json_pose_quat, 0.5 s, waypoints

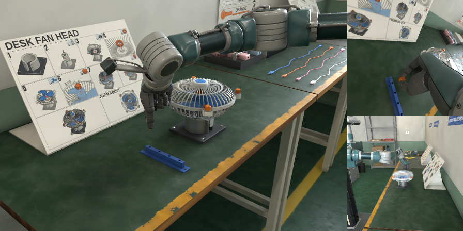R 534 202 93, 1 1 -100, 72 -69 0, 2, tips 15 33 124, 17 56 126, 7 44 65, -10 41 58, -21 41 53. Base. Camera -6 750 478, 58 -69 -43, -76 -65 2
{"arm": {"position": [0.534, 0.202, 0.093], "rotation": [0.001, -0.919, -0.394, -0.004], "gripper": 0.002, "thumb": [0.015, 0.033, 0.124], "index": [0.017, 0.056, 0.126], "middle": [0.007, 0.044, 0.065], "ring": [-0.010, 0.041, 0.058], "little": [-0.021, 0.041, 0.053]}, "base": [0.000, 0.000, 0.000]}

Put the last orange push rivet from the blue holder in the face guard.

{"arm": {"position": [0.569, 0.139, 0.186], "rotation": [0.000, -0.917, -0.399, 0.000], "gripper": 0.000, "thumb": [0.016, 0.046, 0.120], "index": [0.019, 0.043, 0.120], "middle": [0.007, 0.045, 0.063], "ring": [-0.011, 0.042, 0.056], "little": [-0.021, 0.041, 0.052]}, "base": [0.000, 0.000, -0.001]}
